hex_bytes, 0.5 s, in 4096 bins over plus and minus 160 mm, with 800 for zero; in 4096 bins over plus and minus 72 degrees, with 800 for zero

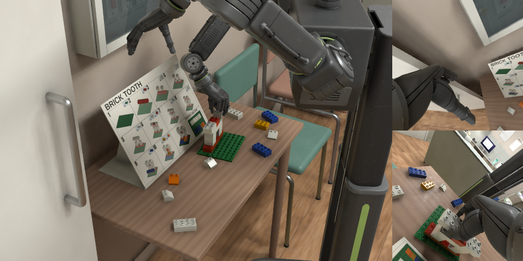R 82 942 1552, 1 100 -1, 93 -1 -37, 17, tips 12 18 105, 12 59 105, 6 37 56, -9 34 50, -18 34 45. L -106 539 1187, 0 100 0, 100 0 -9, 81, tips 13 10 103, 18 -89 104, 3 -90 105, -11 -90 102, -24 -88 86. Base. Camera 1058, 0 55 84, 100 0 0

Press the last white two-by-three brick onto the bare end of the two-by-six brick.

808804831800800800FAF800800800800800800800800800800800800800800800800800800800800800000800800800800800800800800800800800800800800800800800800
